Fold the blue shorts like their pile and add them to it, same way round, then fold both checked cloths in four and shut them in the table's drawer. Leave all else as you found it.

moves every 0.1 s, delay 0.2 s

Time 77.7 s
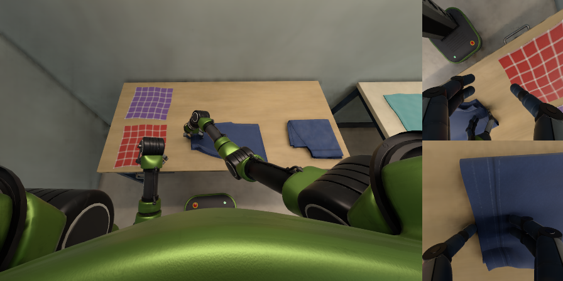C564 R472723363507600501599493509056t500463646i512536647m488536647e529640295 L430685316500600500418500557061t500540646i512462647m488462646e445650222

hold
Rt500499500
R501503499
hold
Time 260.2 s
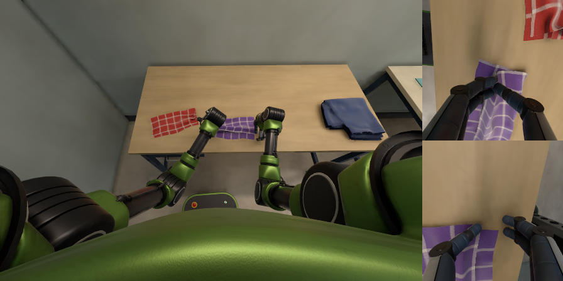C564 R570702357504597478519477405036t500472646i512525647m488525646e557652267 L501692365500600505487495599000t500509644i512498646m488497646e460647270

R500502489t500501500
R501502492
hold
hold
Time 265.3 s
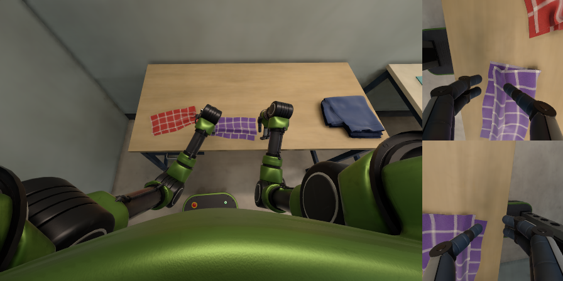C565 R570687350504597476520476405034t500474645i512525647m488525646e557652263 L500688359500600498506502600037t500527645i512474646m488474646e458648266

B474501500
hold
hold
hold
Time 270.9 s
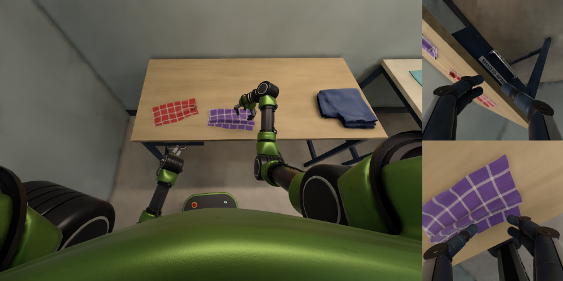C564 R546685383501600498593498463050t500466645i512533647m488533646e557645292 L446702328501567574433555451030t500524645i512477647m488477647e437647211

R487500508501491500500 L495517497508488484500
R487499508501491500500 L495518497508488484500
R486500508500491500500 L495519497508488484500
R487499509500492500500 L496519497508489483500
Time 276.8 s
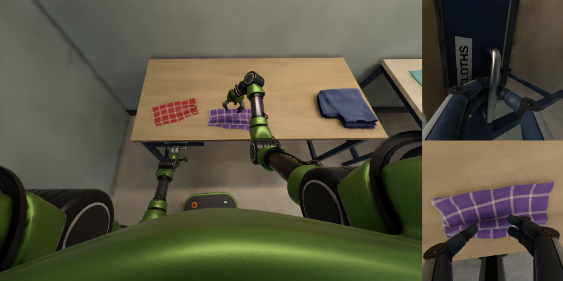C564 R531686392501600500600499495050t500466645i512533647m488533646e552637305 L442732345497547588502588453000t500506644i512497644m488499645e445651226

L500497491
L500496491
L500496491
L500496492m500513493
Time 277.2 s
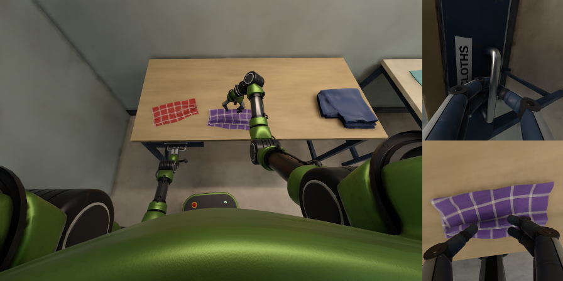C564 R531686392501600500600499495050t500466645i512533647m488533646e552637305 L442732343497547588502588453000t500506644i512497644m488499645e445651224

L500496492
hold
hold
hold
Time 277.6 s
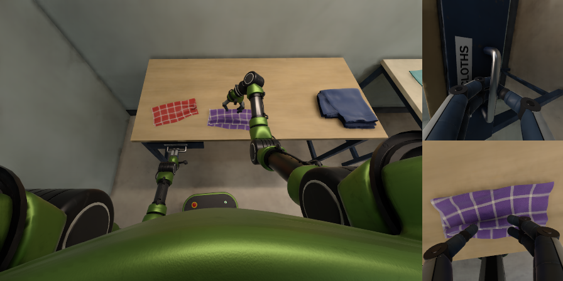C564 R531686392501600500600499495050t500466645i512533647m488533646e552637305 L442732340497547588502588453000t500506644i512498644m488499645e445650222

L500497498i500508496
hold
L500497497i500510495
L500496493
L500496488
L500497481
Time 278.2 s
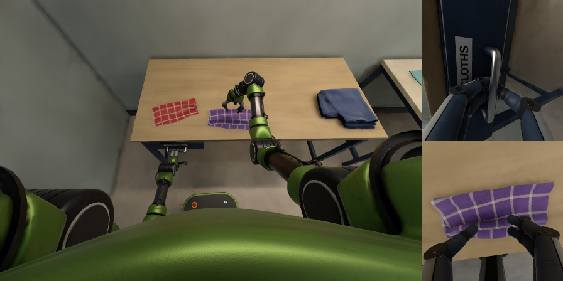C564 R531686392501600500600499495050t500466645i512533647m488533646e552637305 L442732340497547588502588453000t500506644i512498644m488499645e445650222

L501497474
L501497469
L501497465
L500496464
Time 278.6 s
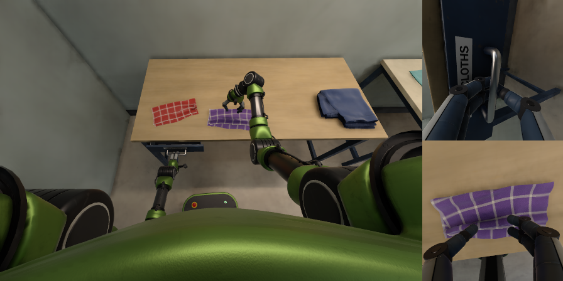C564 R531686392501600500600499495050t500466645i512533647m488533646e552637305 L443732334497547588502588453000t500506644i512498644m488499645e445649217

L500497464
L500497464
L501497464
L501497463
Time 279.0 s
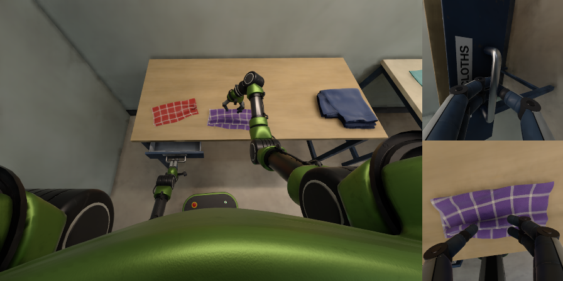C564 R531686392501600500600499495050t500466645i512533647m488533646e552637305 L443732321497547588502588453000t500506644i512498644m488499645e445645206

L501497464
L500497467
L500497471
L500497478
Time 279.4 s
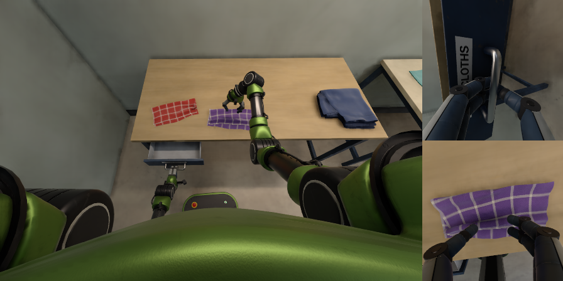C564 R531686393501600500600499495050t500466645i512533647m488533646e552637306 L443732309497547588502588453000t500506644i512498644m488499645e445641197

L501497483501500500500
L500497490
hold
hold
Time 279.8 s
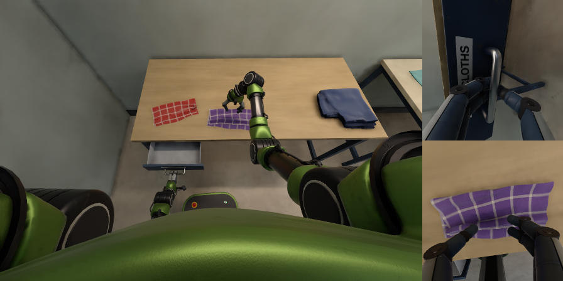C564 R531686393501600500600499495050t500466645i512533647m488533646e552637306 L444732304497546589502589454000t500506644i512498644m488500645e445638193

hold
hold
L500497496499500500500
L500497493
L500497491
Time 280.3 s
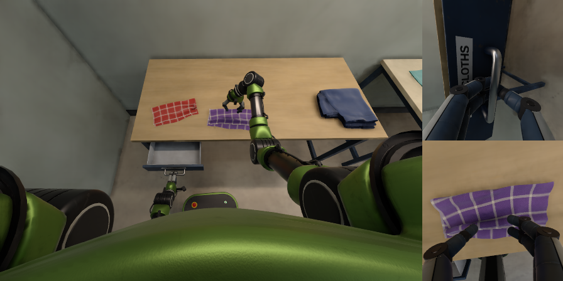C564 R531686393501600500600499495050t500466645i512533647m488533646e552637306 L443732303497546589502589454000t500506644i512498644m488500645e445638193

L500497491499500500500
L500497491
L500497491498500500500
L500497491
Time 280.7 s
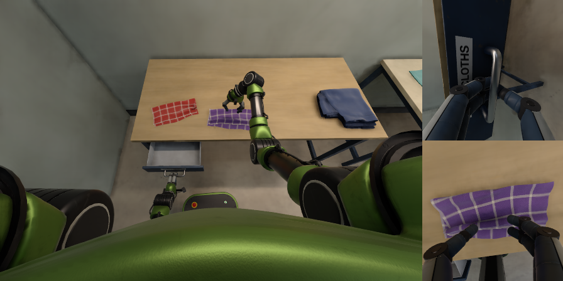C564 R531686393501600500600499495050t500466645i512533647m488533646e552637306 L444732301497547588502588453000t500506644i512498644m488500645e445637191

L500497491
L501497491499500500500
L500497491498500500500
L500497491
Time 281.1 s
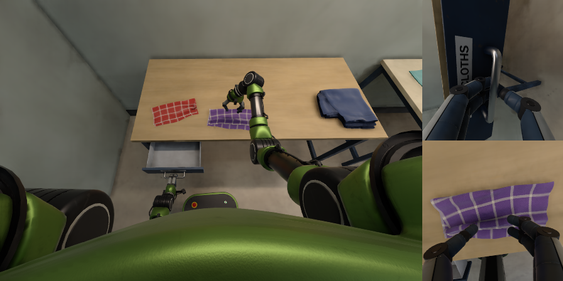C564 R531686393501600500600499495050t500466645i512533647m488533646e552637306 L444732299497548588502588452000t500506644i512498644m488500645e444636190

L500496491
L501496491499500500500
L500496491
L500496491499500500500
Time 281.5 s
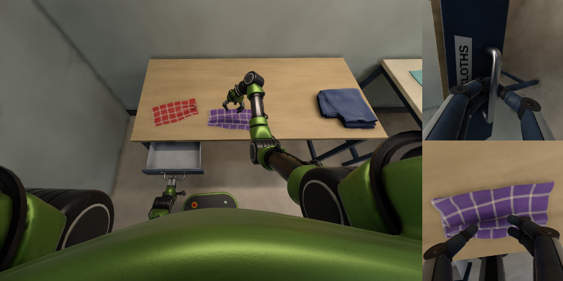C564 R531686393501600500600499495050t500466645i512533647m488533646e552637306 L444732296497550587502587450000t500506644i512499644m488500645e444635188

L500496491498500500500
L501496491
L501496491
L500497491499500501500m500511494
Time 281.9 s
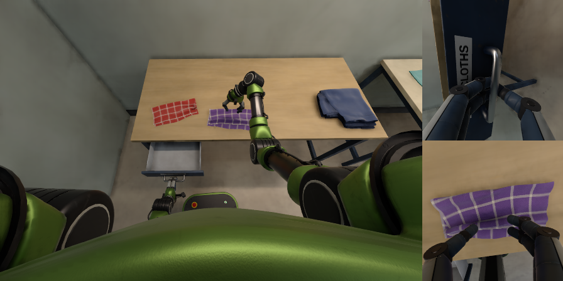C564 R531686393501600500600499495050t500466645i512533647m488533646e552637306 L444732294497551586502586449000t500506644i512499644m488500645e444634187

L500496491
L500496490498500500500
L500496490
L500496491498500500500
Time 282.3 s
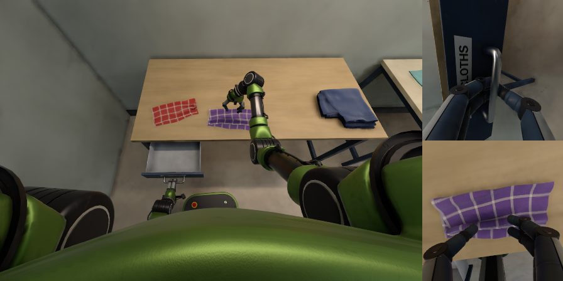C564 R531686393501600500600499495050t500466645i512533647m488533646e552637306 L444732291497552585501585448000t500507644i512499644m488500645e441633186

L501496491
L500496491499500500500
L500496491499500500500
L500496491
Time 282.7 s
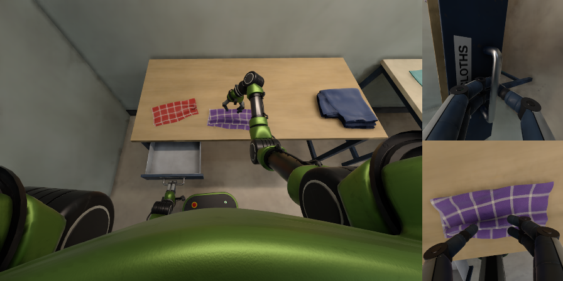C564 R531686393501600500600499495050t500466645i512533647m488533646e552637306 L444732289497554584502584446000t500507644i512499644m488500645e441632185

L501496490498500500500t500481490
L501496490
L500496491
L500496493499500500500
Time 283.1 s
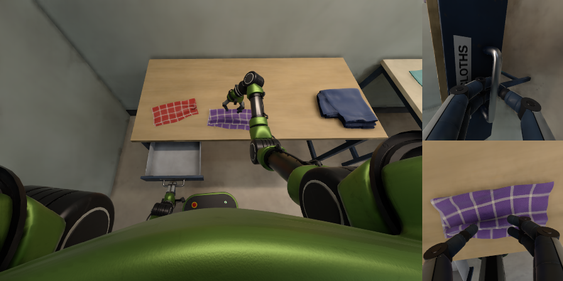C564 R531686393501600500600499495050t500466645i512533647m488533646e552637306 L444732287497555584502584445000t500507644i512499644m488500645e439631183

hold
R501499499
hold
hold
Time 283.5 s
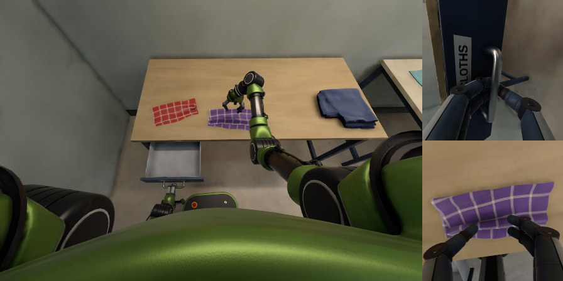C564 R531686393501600500600499495050t500466645i512533647m488533646e552637306 L444732285497556583502583444000t500507644i512499644m488500645e437630183

R500503499
R500508499
R500515500
R500520500
R500524500
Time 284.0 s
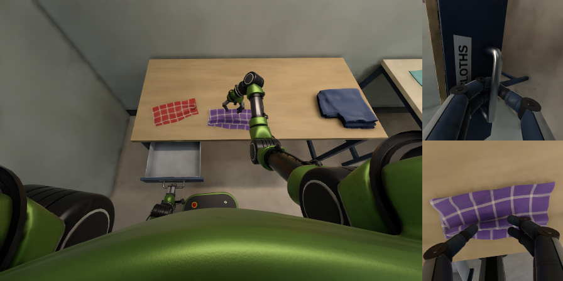C564 R531688393501600500600499495050t500466645i512533647m488533646e552637306 L444732285497556583502583444000t500507644i512499644m488500645e437630183

R500525500501500499500
R500525500
R500524499 Li500508496
R500519499
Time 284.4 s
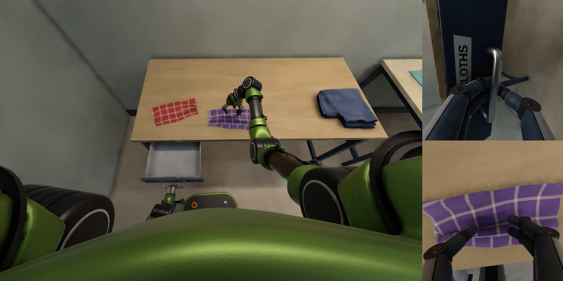C564 R531697393501600500600499495050t500466645i512533647m488533646e552637306 L444732285497556583502583444000t500507644i512499644m488500645e437630183

R500513498
R500506499 Li500509495
hold
hold
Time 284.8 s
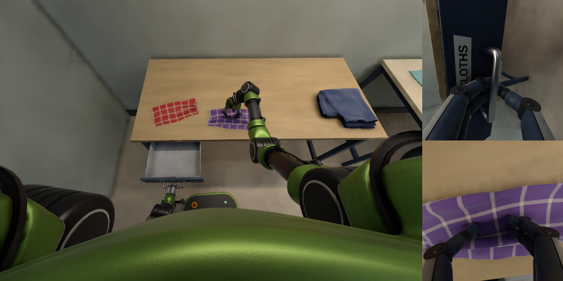C564 R531704393501600500600499495050t500466645i512533647m488533646e552636307 L444732285497556583502583444000t500507644i512499644m488500645e437630183

hold
R501500499
R501501499 Li500508495
R500502499
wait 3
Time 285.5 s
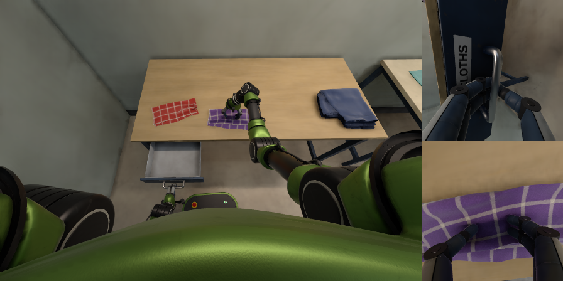C564 R531704394502600501600498495050t500466645i512533646m488533646e552636307 L444732285497556583502583444000t500507644i512499644m488500645e437630183

Rt500504500i500495500m500496500 Lt500480489
R501502498
Rt500504500m500496500
Rt500504500i500495500m500496500
R500503498t500504500m500496500
Rt500504500i500495500m500496500 Li500508496
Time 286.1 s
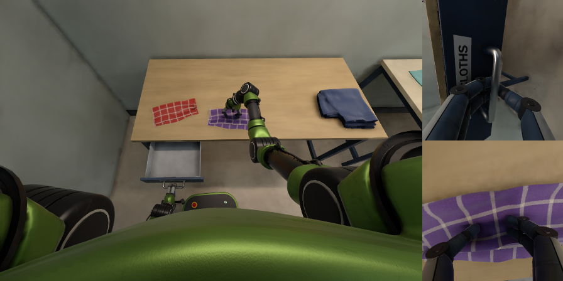C564 R531704394502600501600498495043t500470645i512530646m488530646e552636307 L444732285497556583502583444000t500507644i512499644m488500645e437630183

Rt500504500i500495500m500496500
R500502498t500504500m500496500
Rt500504500i500496500m500496500
Rt500504500i500496500m500496500
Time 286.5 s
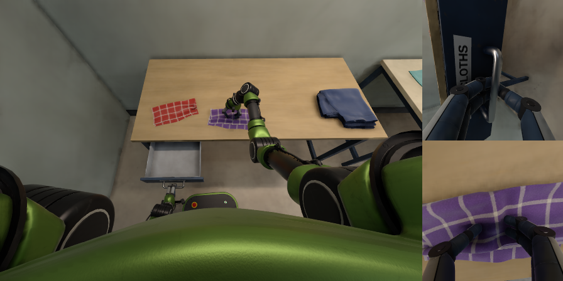C564 R531704394502600501600498495036t500474645i512526646m488527646e552636307 L444732285497556583502583444000t500507644i512499644m488500645e437630183

R500503498t500504500i500496500m500496500
Rt500504500i500496500m500496500
Rt500504500i500496500
Rt500504501i500496501m500496501
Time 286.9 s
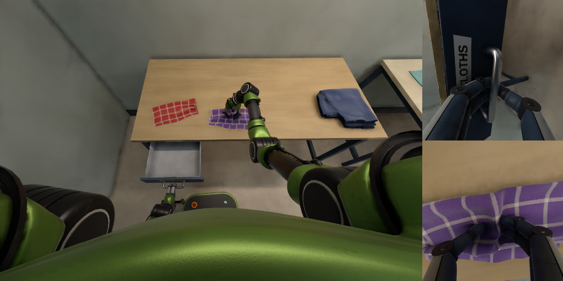C564 R531704394502600501600498495028t500478645i512522646m488524646e552636307 L444732285497556583502583444000t500507644i512499644m488500645e437630183

R501502498t500504501i500496501
Rt500505500i500496500m500496500
Rt500506500i500495500m500495500
Rt500506500i500495500m500495500
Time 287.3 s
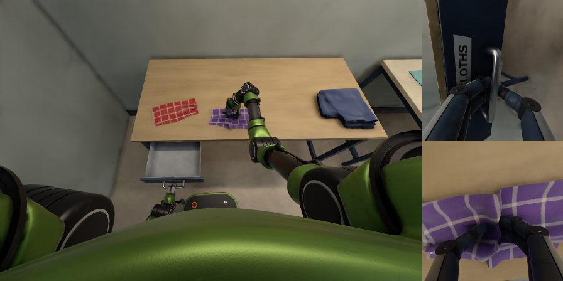C564 R531704394502600501600498495021t500482646i512519647m488520647e552636307 L444732285497556583502583444000t500507644i512499644m488500645e437630183

R500503498t500506500i500495500m500495500 Li500508495
Rt500506500i500495500m500495500
Rt500506500i500495500m500495500
Rt500506499i500495500m500495500
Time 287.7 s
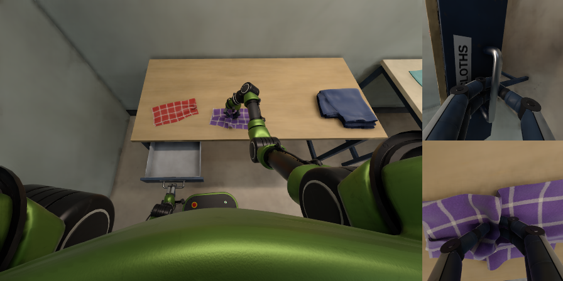C564 R531704394502600501600499495010t500488646i512514647m488516647e552636307 L444732285497556583502583444000t500507644i512499644m488500645e437630183

Rt500507499i500495500m500495500
Ri500494500m500495500
Rt500501500i500499500m500494500
Rt500501499i500499499m500493499
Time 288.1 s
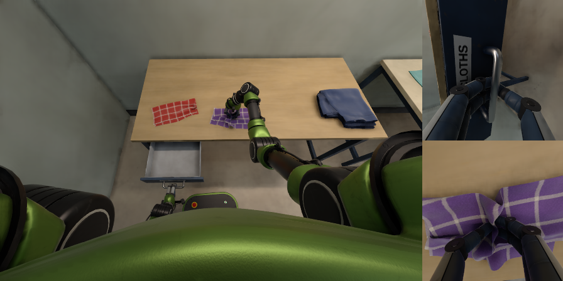C564 R531704394502600501600498495002t500492647i512510648m488512647e552636308 L444732285497556583502583444000t500507644i512499644m488500645e437630183

Rt500507497i500495498m500496498
Rt500512495i500491497m500493497 Li500508496
Rt500517492i500487495m500489495
Rt500518491i500485494m500488495
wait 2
R500497498
R500492498
R500483498499500501500
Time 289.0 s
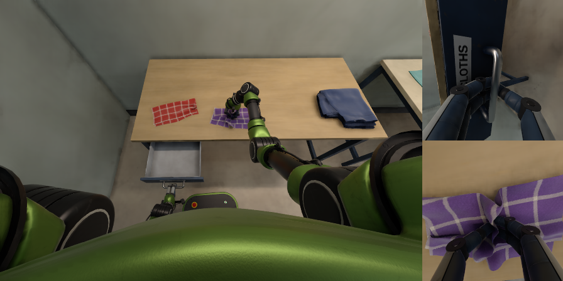C564 R531704394502600501600498495000t500493646i512510647m488511647e552636308 L444732285497556583502583444000t500507644i512499644m488500645e437630183

R501475497 Li500508495
R501469497
R500468497500500501500
R500467498
